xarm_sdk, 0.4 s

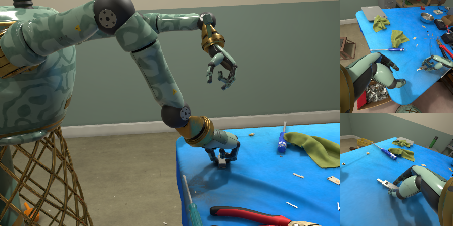R 489 -148 14, 4 48 -88, 100 -5 2, 5, tips 13 27 104, 13 53 105, 6 37 56. L 512 42 144, -45 -63 -64, -88 17 45, 17, tips 12 -19 104, 13 -59 105, 5 -37 62. Camera 353 -910 381, 3 95 -31, 100 -5 -5
right.set_servo_cartesian([488.7, -148.3, 13.6, 178.9, -28.7, 87.9])
right.set_gripper_position(58)
right.move_thumb(13.4, 26.6, 104.3)
right.move_index(12.8, 52.6, 104.9)
right.move_middle(5.7, 36.9, 56.5)
left.set_servo_cartesian([511.6, 42.1, 144.1, 144.7, -38.7, -77.2])
left.set_gripper_position(176)
left.move_thumb(12.4, -18.7, 104.0)
left.move_index(13.2, -59.2, 105.1)
left.move_middle(5.2, -36.8, 62.4)

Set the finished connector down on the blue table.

right.set_servo_cartesian([489.0, -145.6, 13.1, 178.9, -28.7, 87.9])
right.set_gripper_position(0)
right.move_thumb(14.0, 31.4, 103.2)
right.move_index(13.8, 47.9, 103.8)
right.move_middle(5.7, 36.9, 56.2)
left.set_servo_cartesian([511.6, 42.1, 144.0, 144.7, -38.7, -77.2])
left.set_gripper_position(175)
left.move_thumb(12.4, -18.3, 104.0)
left.move_index(13.3, -58.2, 104.8)
left.move_middle(5.2, -36.9, 62.6)
